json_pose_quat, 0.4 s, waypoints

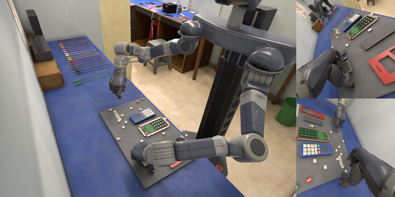R 504 -203 106, 0 0 -100, 64 77 0, 28, tips 16 17 107, 16 77 108, 6 44 74, -10 40 66, -22 39 60. L 569 145 15, 0 0 -100, 0 100 0, 26, tips 16 -18 106, 16 -76 107, 6 -43 74, -10 -40 66, -22 -39 59. Base. Camera 805 496 673, -44 -66 -61, -85 53 4
{"right": {"position": [0.504, -0.203, 0.106], "rotation": [0.000, -0.342, -0.940, 0.001], "gripper": 0.028, "thumb": [0.016, 0.017, 0.107], "index": [0.016, 0.077, 0.108], "middle": [0.006, 0.044, 0.074], "ring": [-0.010, 0.040, 0.066], "little": [-0.022, 0.039, 0.060]}, "left": {"position": [0.569, 0.145, 0.015], "rotation": [0.001, -0.001, 1.000, -0.002], "gripper": 0.026, "thumb": [0.016, -0.018, 0.106], "index": [0.016, -0.076, 0.107], "middle": [0.006, -0.043, 0.074], "ring": [-0.010, -0.040, 0.066], "little": [-0.022, -0.039, 0.059]}, "base": [0.000, 0.000, 0.000]}

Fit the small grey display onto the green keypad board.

{"right": {"rotation": [-0.001, -0.343, -0.939, 0.001], "thumb": [0.016, 0.017, 0.106], "index": [0.016, 0.077, 0.107], "little": [-0.021, 0.039, 0.060]}, "left": {"position": [0.568, 0.145, 0.015], "gripper": 0.022, "thumb": [0.016, -0.020, 0.106], "index": [0.016, -0.071, 0.106], "middle": [0.006, -0.044, 0.074], "ring": [-0.010, -0.041, 0.066], "little": [-0.021, -0.039, 0.059]}}
